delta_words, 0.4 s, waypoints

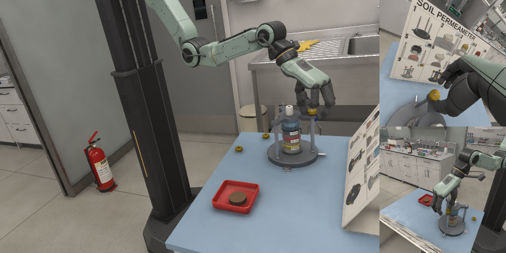R 304 390 841, 0 100 0, 58 0 -81, 40, tips 17 26 148, 30 86 150, 8 86 150, -13 49 80. Base. Camera 562, -8 40 91, 98 19 0

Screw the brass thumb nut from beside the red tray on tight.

R right 6 down 2 away 19 tipaway 0 close 8t503509499i500495499m500496499r500500499 B500500500
